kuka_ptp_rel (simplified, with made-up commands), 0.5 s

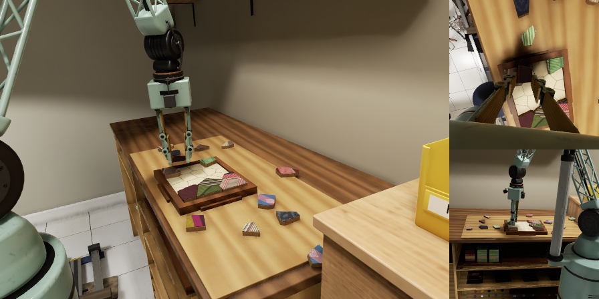R joints -40 26 128 1 25 -31, 469 374 888, 1 2 -100, 94 -34 0, 43. Torso joints 35. Base. Camera 236 -559 1230, 37 87 -33, 91 -41 -7

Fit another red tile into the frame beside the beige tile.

PTP_REL {A1 2.92, A2 -1.86, A3 7.13, A4 0.44, A5 -4.98, A6 -21.46}
GRIP(33.1)
